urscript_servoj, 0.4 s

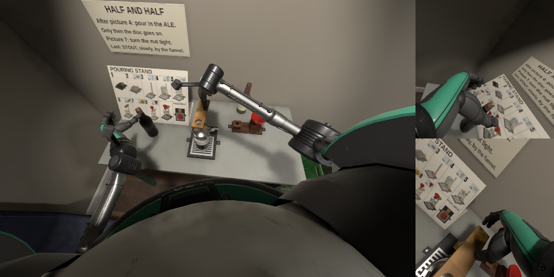R joints 32 28 -46 106 11 -85 56, 501 -106 252, 3 0 -100, 99 -15 3, 66, tips 14 7 124, 24 88 126, 7 89 126, -10 41 62, -21 39 56. L joints -19 22 -19 123 126 49 -30, 460 208 292, 90 -33 -27, -35 -94 0, 88, tips 15 5 124, 21 -98 126, 4 -98 125, -13 -98 121, -28 -97 106. Torso joints 412. Base. Head -14 60. Camera 67 -16 704, 47 -12 -87, -24 -97 0
servoj([0.5637, 0.4872, -0.8030, 1.8538, 0.1842, -1.4901, 0.9754]) # right
rq_move(80) # right
set_thumb([0.014, 0.007, 0.124]) # right
set_index([0.024, 0.088, 0.126]) # right
set_middle([0.007, 0.089, 0.126]) # right
set_ring([-0.010, 0.041, 0.062]) # right
set_little([-0.021, 0.039, 0.056]) # right
servoj([-0.3267, 0.3820, -0.3297, 2.1439, 2.1990, 0.8493, -0.5256]) # left
rq_move(20) # left
set_thumb([0.015, 0.005, 0.124]) # left
set_index([0.021, -0.098, 0.126]) # left
set_middle([0.004, -0.098, 0.125]) # left
set_ring([-0.013, -0.098, 0.121]) # left
set_little([-0.028, -0.097, 0.106]) # left
set_torso([0.412])
set_base([0.000, 0.000, 0.0000])
set_head([-0.2404, 1.0542])

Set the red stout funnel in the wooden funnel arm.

rq_move(0) # right
set_thumb([0.015, -0.011, 0.123]) # right
set_index([0.023, 0.104, 0.125]) # right
set_middle([0.007, 0.106, 0.125]) # right
set_ring([-0.010, 0.040, 0.066]) # right
set_little([-0.021, 0.039, 0.059]) # right
set_thumb([0.015, 0.004, 0.124]) # left
set_index([0.021, -0.097, 0.125]) # left
set_middle([0.004, -0.099, 0.125]) # left
set_little([-0.028, -0.098, 0.106]) # left
set_base([0.000, 0.000, 0.0003])
set_head([-0.2394, 1.0514])
